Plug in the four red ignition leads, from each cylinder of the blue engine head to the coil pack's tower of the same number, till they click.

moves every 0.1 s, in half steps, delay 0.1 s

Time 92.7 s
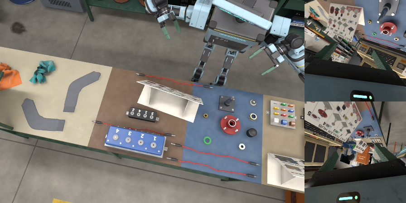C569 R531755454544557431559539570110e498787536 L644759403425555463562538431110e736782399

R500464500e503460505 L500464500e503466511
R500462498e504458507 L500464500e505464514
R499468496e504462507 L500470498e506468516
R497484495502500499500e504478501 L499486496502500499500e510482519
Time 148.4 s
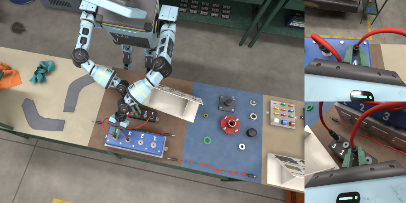C569 R473834355542568439418500443016e387773426 L439817313471568432408500540016e511756400

hold
R502496500498500500511 L500496500500500500511
hold
R500500500
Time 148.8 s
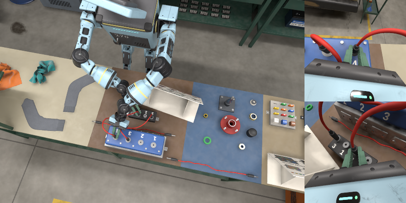C569 R474834355542568439418500443022e388772426 L439816313471568432408500540023e510756400

hold
R495496505 L504494509
R485484517501500502500e481478501 L511474528500504500500
R474470530503498505500e466462504 L520450544500510500500e552440505
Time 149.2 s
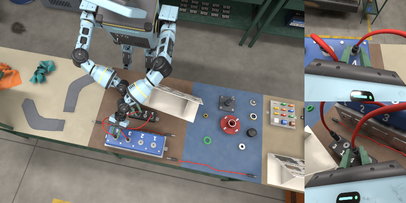C569 R473833356542567439418500443027e387772426 L439816314471568433408500540027e511755400

R467462541503496505500e454456509 L524432560502516499500e565430511
R458460543505496505500 L525422564505522497500e576434518
R454460542504494507500 L523416562505526497500e577442522
R450462543506494510500 L521416555506530493500e565454521
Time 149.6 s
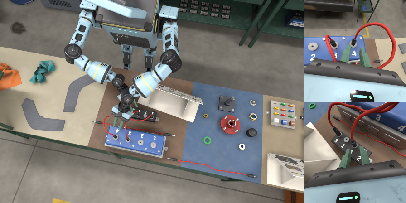C569 R466825364540570441419498442027e378763428 L444801326464568437413501550027e525741402

R448462542506494510500 L519418548505532487500e551464519
R448464540506494508500e476468514 L514424541503530480500e530468518
R446462540506494508500e451458529 L513428530500528475500e510468517
R444468541506494508513 L512440524499526471513
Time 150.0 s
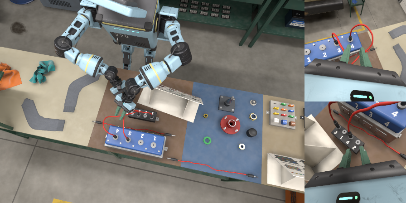C569 R455816372538574445422494438027e367752433 L449783336458574447427507568027e536732407

R445462537504494509500 L512436518499524471500
R445464537506494510522 L511440513499524471524
R442466539506494510500 L510448511499524471500
R443466537506494510510e456464544 L506448508497524470510
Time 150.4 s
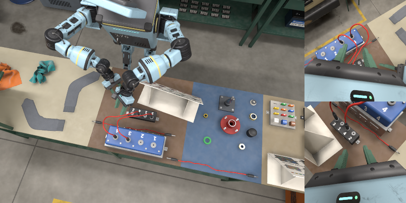C569 R443808381535579450425492434052e356744440 L451770341465582454444521580052e535727409

R443466537506494510500e459466545 L507450504498524468500
R441466536506494510500e459472545 L508450502500524469500
R441468536505494512500 L506454500499522471500
R443468537505494512500 L506456500497522470500
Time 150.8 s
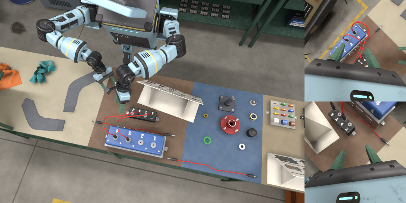C569 R430801390532583454429489431062e347737451 L453758342477588459466532588062e527722411

R443466537506494510500 L506452500497524470500
R443470535506494510500 L505456497497522472500
R449472530504494509500 L503462495498520475500
R459478523504496507500 L503470495499516479500
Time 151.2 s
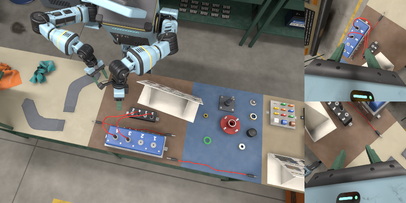C569 R417794398527587459433486427062e338735461 L454748342489591460490538592062e516720413

R471484517e484492529 L503480497498512485500
R483492510501498502500 L502488499498506491500
L502494499499502496500
hold
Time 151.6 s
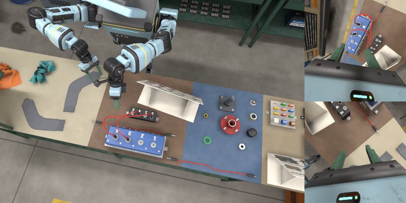C569 R410790402525589461436485425062e334734468 L455743342496592461503540592062e509719414

R500500500 L500502500
R500500500
hold
B501502500
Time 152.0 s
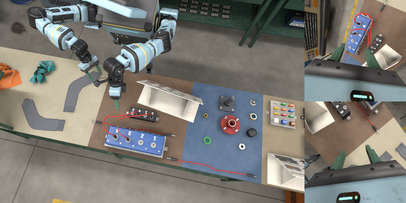C569 R410790402525589461436485425062e334734468 L455743341497592460504540592062e509719414

B503507500
B506513500
B509520500
B511526501
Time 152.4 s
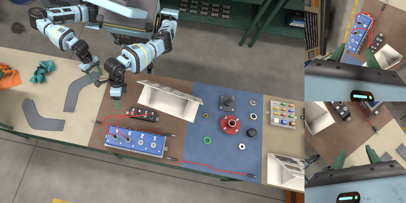C569 R412790401525589461436485425062e337734466 L457743340497592460504540592062e511719412

B513530501
B514532500
B515534500
B514533500
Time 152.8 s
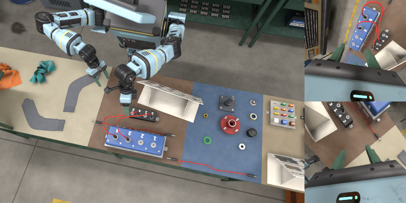C569 R424790392525589461436485425062e348734458 L469743332497592460503540592062e523719404

B513530501
B511526501
B509521500
B507515500
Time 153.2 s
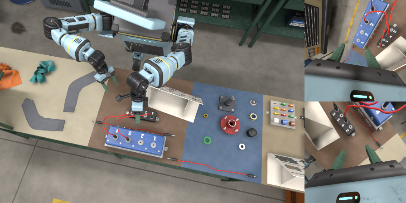C569 R437790383525589461436485424062e360734449 L482743323497592460503540592062e535719396

B504508500
hold
hold
hold
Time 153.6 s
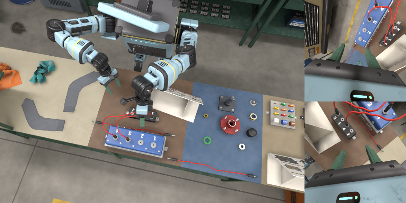C569 R440790380525589461436485425062e364734446 L485743320497592461503540592062e539719393

hold
hold
hold
hold
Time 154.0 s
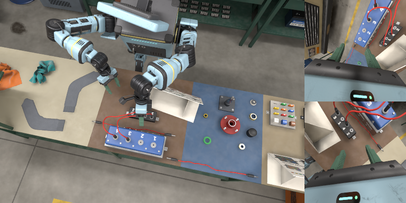C569 R440790381525589461436485425062e363734446 L485743320497592460503540592062e538719393

hold
R487510503504494507500 L498506508500506494500
R474524506506488516500 L496514515500512485500
R459534508509484521500 L492520523499516479500
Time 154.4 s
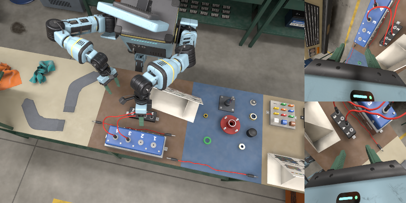C569 R439791381524590463438485423062e363734446 L485744321498592460506540592062e539719393

R450540508512482526500 L489522526498520475500
R448542501513480528500 L489522528499522473500
R450542493513478530500 L490524530499522473500
R451542483513478530500e519498474 L491524529499522473500
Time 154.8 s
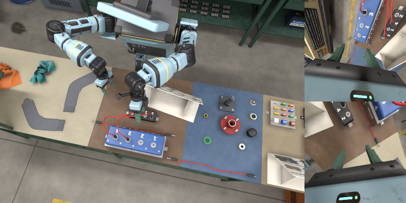C569 R429799382511596473452481414062e363736445 L483748326508591459526538589062e538718394

R451540473513480530500 L491524527501522473500
R451540465513480530500 L491522529500520475500
R453542459513478528500 L489522528498520475500e489490512
R454542453513478528500 L489522528499522473500
